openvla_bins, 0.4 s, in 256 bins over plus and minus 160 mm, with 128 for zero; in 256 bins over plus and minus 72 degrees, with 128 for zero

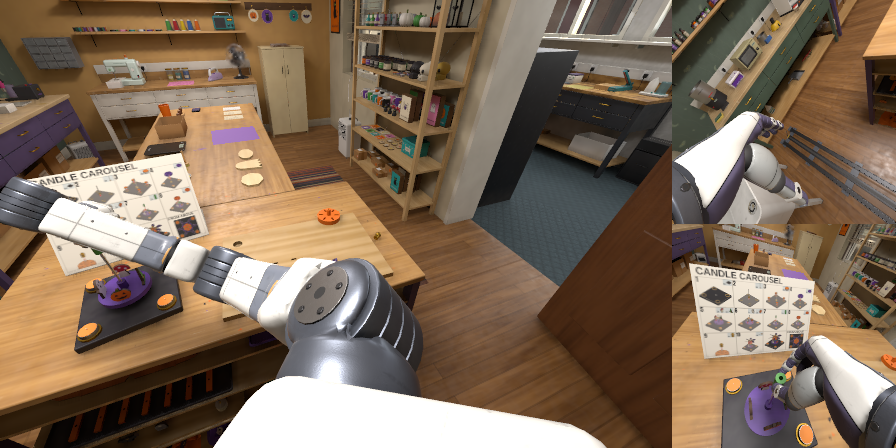R -571 34 617, -39 69 61, 6 -64 77, 5, tips 16 32 124, 16 59 125, 7 45 63, -10 43 56, -22 42 51. L -549 453 -49, 0 80 61, 99 10 -13, 96, tips 15 12 123, 21 -106 124, 4 -106 125, -13 -107 122, -28 -104 102. Base. Head -81 37. Camera 631, 0 -80 -61

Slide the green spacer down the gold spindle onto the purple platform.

128 133 132 128 128 128 0 128 128 128 128 128 128 128 128 128 128 128 128 128 128 128 128 128 128 128 128 128 255 128 128 128 128 128 128 128 128 128 128 128 128 128 128 128 128 128 128 128 128
